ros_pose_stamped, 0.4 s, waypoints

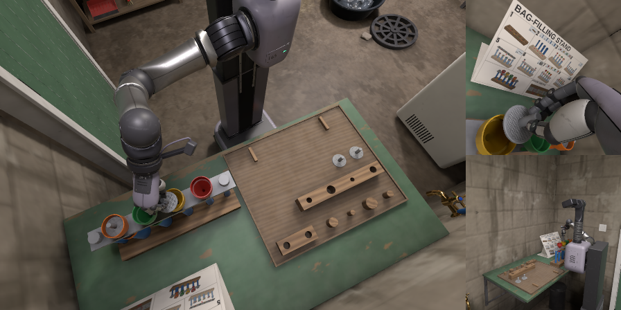R 396 -509 317, 0 0 -100, 76 -64 0, 4, tips 12 30 104, 20 46 106, 6 46 105, -8 36 47. Base. Camera 574 -400 869, -33 15 -93, 49 87 -3
pose: {position: {x: 0.3959, y: -0.5086, z: 0.3166}, orientation: {x: -0.907, y: -0.422, z: 0.000, w: 0.003}}
gripper: {position: 0.0036}
thumb: {thumb_x: 0.0119, thumb_y: 0.0296, thumb_z: 0.1043}
index: {index_x: 0.0202, index_y: 0.0458, index_z: 0.1055}
middle: {middle_x: 0.0057, middle_y: 0.0458, middle_z: 0.1051}
ring: {ring_x: -0.0085, ring_y: 0.0360, ring_z: 0.0467}
base: {forward: 0.0000, left: 0.0000, turn_left: 0.000}

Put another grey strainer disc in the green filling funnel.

pose: {position: {x: 0.3799, y: -0.5745, z: 0.3050}, orientation: {x: -0.951, y: -0.309, z: 0.002, w: -0.002}}
gripper: {position: 0.0000}
thumb: {thumb_x: 0.0139, thumb_y: 0.0408, thumb_z: 0.1008}
index: {index_x: 0.0180, index_y: 0.0373, index_z: 0.1020}
middle: {middle_x: 0.0054, middle_y: 0.0415, middle_z: 0.1030}
ring: {ring_x: -0.0085, ring_y: 0.0360, ring_z: 0.0466}
base: {forward: 0.0001, left: -0.0001, turn_left: 0.000}
